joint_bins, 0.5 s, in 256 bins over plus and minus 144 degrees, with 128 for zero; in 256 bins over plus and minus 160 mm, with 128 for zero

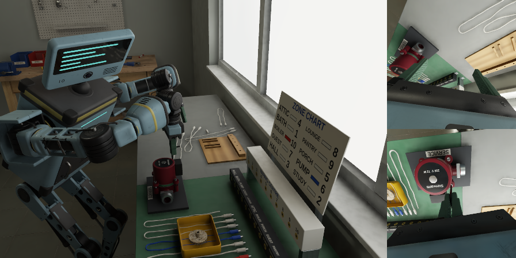R joints 127 9 -81 82 -86 100 -143, 519 7 167, 0 0 -100, -60 80 0, 4. L joints 128 54 -74 130 91 -91 51, 446 192 199, 32 -15 -94, 42 91 0, 110. Torso joints 349. Base. Camera 997 -986 737, -33 85 -40, 94 35 -4

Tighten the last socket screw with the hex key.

129 129 126 129 129 126 184 1 128 128 128 128 128 128 128 255 130 128 128 128
